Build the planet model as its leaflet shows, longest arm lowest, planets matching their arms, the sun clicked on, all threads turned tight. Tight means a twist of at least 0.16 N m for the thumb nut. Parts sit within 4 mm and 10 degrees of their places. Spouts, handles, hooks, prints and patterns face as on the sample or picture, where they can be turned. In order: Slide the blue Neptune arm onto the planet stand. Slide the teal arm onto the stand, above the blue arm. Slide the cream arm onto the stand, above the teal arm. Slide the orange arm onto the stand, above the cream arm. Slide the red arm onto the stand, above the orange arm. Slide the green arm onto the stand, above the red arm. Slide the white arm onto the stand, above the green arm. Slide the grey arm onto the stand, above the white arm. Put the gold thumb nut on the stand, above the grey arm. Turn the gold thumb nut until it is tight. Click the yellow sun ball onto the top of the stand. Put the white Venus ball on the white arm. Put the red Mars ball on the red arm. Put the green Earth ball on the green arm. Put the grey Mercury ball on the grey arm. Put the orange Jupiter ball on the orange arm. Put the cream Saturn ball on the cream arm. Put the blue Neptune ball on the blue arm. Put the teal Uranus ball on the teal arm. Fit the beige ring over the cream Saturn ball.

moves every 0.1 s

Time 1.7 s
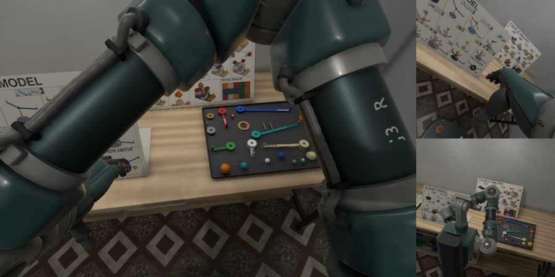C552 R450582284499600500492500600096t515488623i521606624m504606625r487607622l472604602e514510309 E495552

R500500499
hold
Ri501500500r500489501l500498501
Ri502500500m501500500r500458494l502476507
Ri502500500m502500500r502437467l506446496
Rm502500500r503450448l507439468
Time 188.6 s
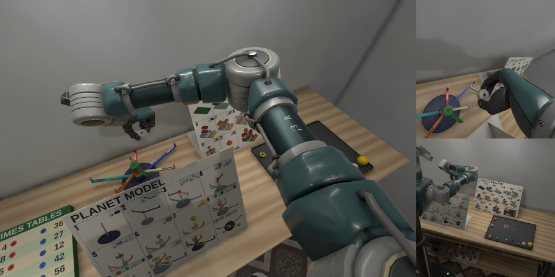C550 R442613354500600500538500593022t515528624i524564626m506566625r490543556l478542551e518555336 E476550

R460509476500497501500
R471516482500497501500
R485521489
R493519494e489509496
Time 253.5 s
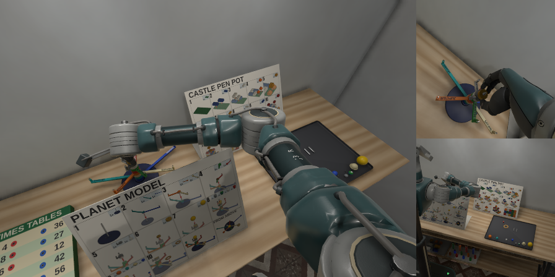C550 R431637348500600500447500585021t510529623i524566625m505563624r490543556l478542551e529585331 E476550

R499498498t503493500m501508501r500497503l500499504
Rt504495501r500498506l500499503
Rm501502500r500500505l501498505
Rr500500503l500500503
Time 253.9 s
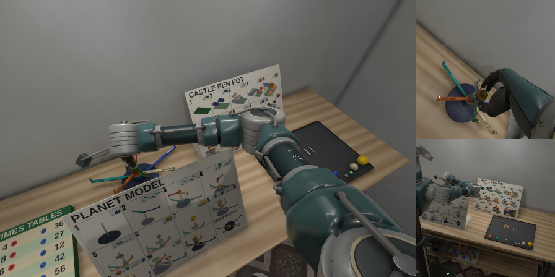C550 R431637348500600500447500585033t514523624i524571625m506571625r490541561l478540555e529585331 E476550

Ri499500500r500500502l500500503
Rr500500502l500500502
Rr500500502
Rr500500502e499491504
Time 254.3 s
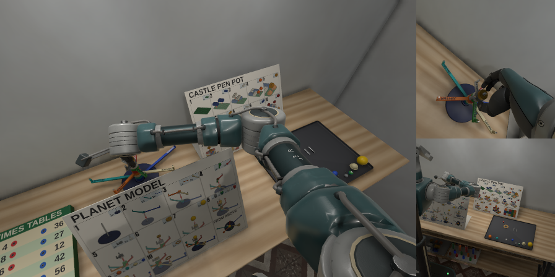C550 R431637348500600500447500585033t515523624i523571625m507570625r490541564l478540558e529585331 E476550

Rl501500501e497479508
Rr500500502e496470510
Rr500499501l500499501e495468509
Re492469507
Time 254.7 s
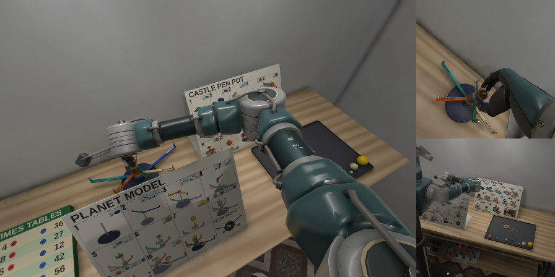C550 R431637348500600500447500585033t515523624i523571625m507570625r490540566l479539559e527575334 E476550

Re492468506
R500499499e493475504
Re496486502
hold
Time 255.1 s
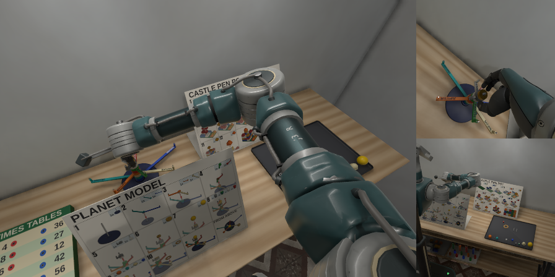C550 R431637348499600500447500585033t515523624i523571625m507570625r490540566l478539560e525565336 E476550

R500500499
hold
hold
R500500499500481500500
R500500498500463500500
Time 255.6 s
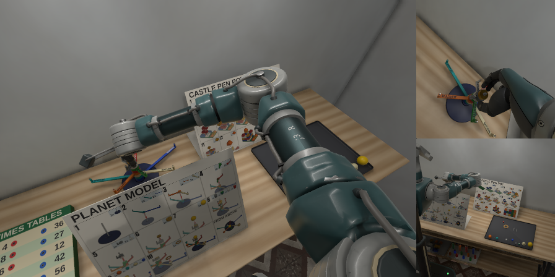C550 R431637348500600500434500575033t515523624i523571625m507570625r490540566l478539560e527565336 E476550

R501499499500455500500e519485503
R500499498499457500500e508476502
R499499499499462500500
R499499499500466501500
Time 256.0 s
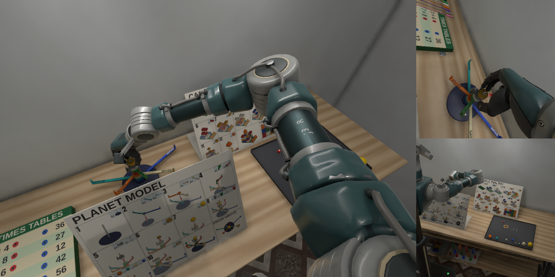C550 R431639348501600500404501529033t515523624i523571625m507570625r490540566l478539560e531559337 E476550

R499500499500469501500
R499498500500473501500
R498499498500484501500e503518499
R499501496500493500500
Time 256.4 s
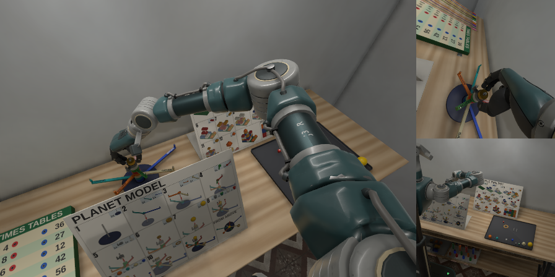C550 R431637348500600500400500500033t515523624i523571625m507570625r490540566l478539560e531560336 E476550

hold
R499498498
hold
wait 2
Rt500504500i500498500m500497500
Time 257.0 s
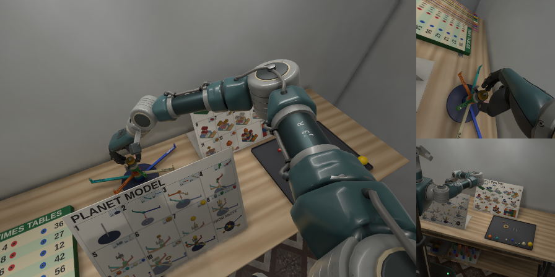C550 R431637348500600500400500499033t515523624i523571625m507570625r490540566l478539560e531561337 E476550

Rt500505500i500492500m500496500
Ri500491500
Rt500504500i500496500m500496500
Rt500504500i500497500m500496500
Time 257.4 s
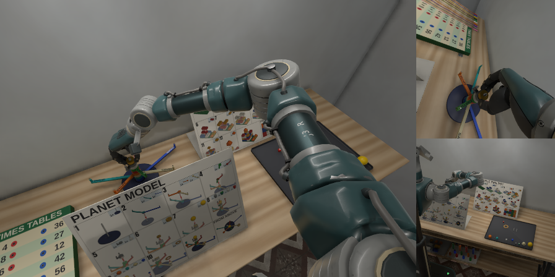C550 R431637348500600500400500499022t515528624i524564625m507565625r490540566l478539560e531561337 E476550

Rt500501500i500501500m500496500
Rt501511497i499494498m499496498l501500499
Rt503528489i498486495m499488494r500500497l501501498
Rt505541479i497479491m499481490l501500497
Rr500500497l501500497
Rt504535484i497481493m499483493r500500497l501500498
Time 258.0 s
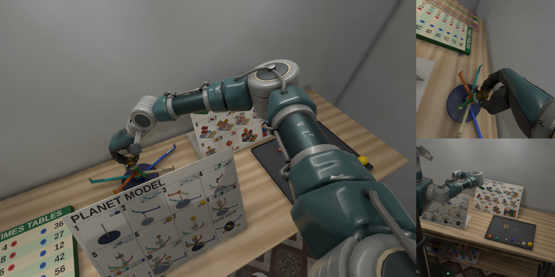C550 R431637348500600500400500499017t515531623i524562625m506564624r490540563l479539557e531561337 E476550

Rr500500497l500500498
Rt504533485i497482493m499484493r500500497l500500498
Rt504531487i498484494m500486494r500500497l500500498
Rt503527489i498486495m500488495l500501498
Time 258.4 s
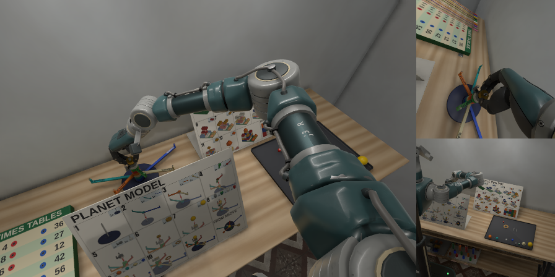C550 R431637348500600500400500499017t515531624i524562625m505564624r491540559l479539554e531561337 E476550

Rt502523491i498488496m500489496r500501498l500501498
R499502498t502521492i498489496m500490496l500501498
R499505498500501500500m500491496r499501499
R500506499500509500500t502522492r499501499l500501499
R501505499500519499500t503530488i498486495m500488495
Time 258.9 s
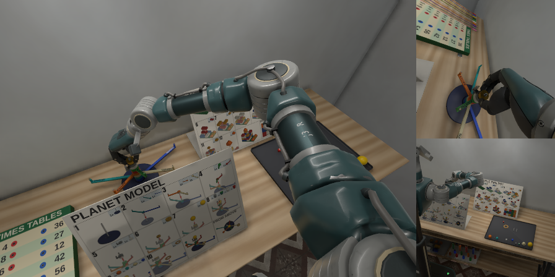C550 R430637348499600500400499503017t514530624i524561624m506563624r490541557l478541552e531561337 E476550

R501505499500527499500t505538482i497482493m500484493r500501499e499495501
R500505500500526499500t507541480i496480492m500482492r500502499e504508499
R501505500500516500500t509540480i496482493m499482492
R501505501t511538482i497484494m499483493
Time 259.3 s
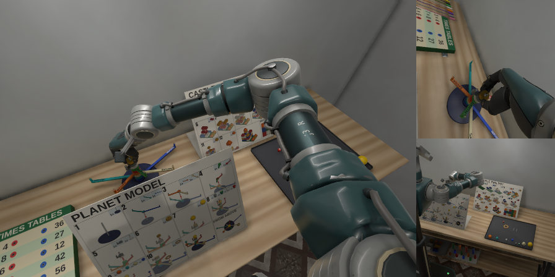C550 R430638348499600500405499532016t509530623i523559624m507564624r490543556l478541551e531562337 E476550

Rt513535484i498486494m499484494
Rt513532487i498488495m499486495
R501505501500502498500t512528489i498490496m498488496
R501505500500515498500t512525491i498492497m498490497e501516498
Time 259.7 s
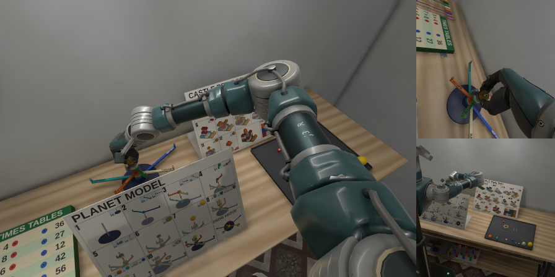C550 R430638348499600500406499533016t510530623i524559624m507564624r490543556l478541551e531562337 E476550

R501505500501532498500t512524492e499527496
R502505500501533499500m499491497e497524496
R502505502501520500500t506524491m500489496e497511498
Rt499521492i498494498m500485495
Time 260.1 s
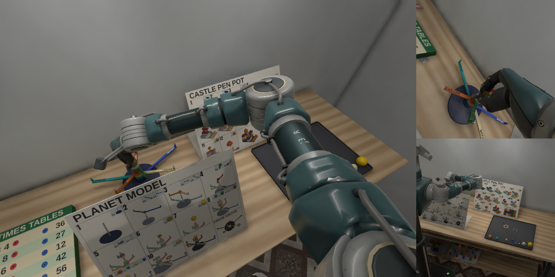C550 R430639347499600500422499562006t523539622i523555623m506564624r490543556l478541551e531569336 E476550

R505503503500502499500t495517493i499494498m500484494
Rt494517493i499493498
Rt493517493
Rt492514495i499497499m498489497
Rt494509497i499499499m499493498
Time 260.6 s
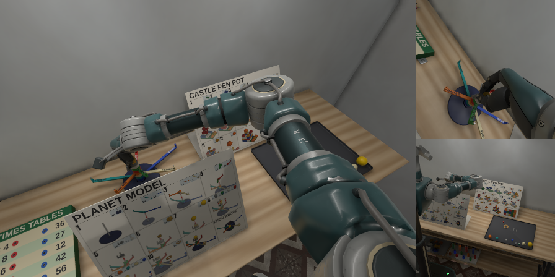C550 R430638347499600500422499563005t523538622i523553623m507563624r490543556l478541551e531569336 E476550

R505503502500500499500t498503499i500499500m500498499
Rt501499500i501500500m501500500
R505501502500500499500t501499500i500501500m501501500
R504499501t500498500i500502500m500501500
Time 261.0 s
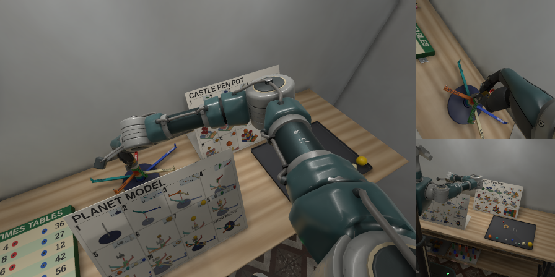C550 R430638347499600500422499562009t524537622i524556624m508566625r490543556l478541551e531569336 E476550

R503498501t499497500i499502500m500501500
Rt497491500i500508500m500505499r500499502l500499502
Rt493487502i500513501m499507500l500499503
R502499501t491486502i500514501r500498506
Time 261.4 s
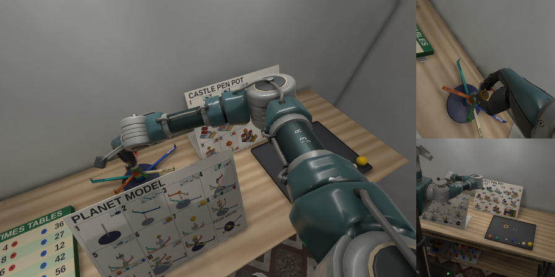C550 R431638348499600500422500562028t520526624i524567625m507572624r490542558l478540553e531568336 E476550

Rt493493501i500508501m499502501r500499504l501499505
Rt497499500i500502500m499498500
Ri500498500m500497500r500500502l501499504
Rm500498500r500500502l500500502
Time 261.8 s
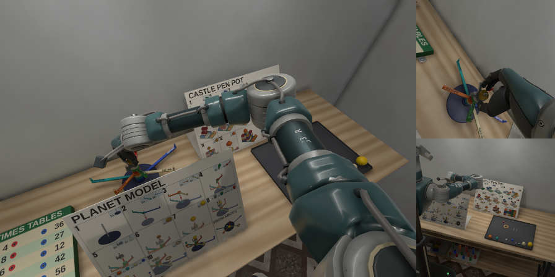C550 R431638348500600500422500563033t515523624i524571625m506571625r490541563l479539558e531568336 E476550

Rr500500502l500500502
R500494498r500500502
R499486498r500500502
R497481501
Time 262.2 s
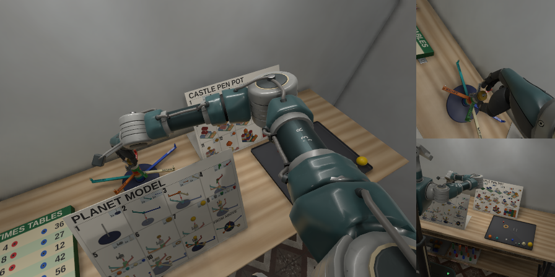C550 R430634347500600500422500563033t515523624i524570625m507571625r490541565l479539560e531567336 E476550

R494482505
R487488511
R478493519
R474499523
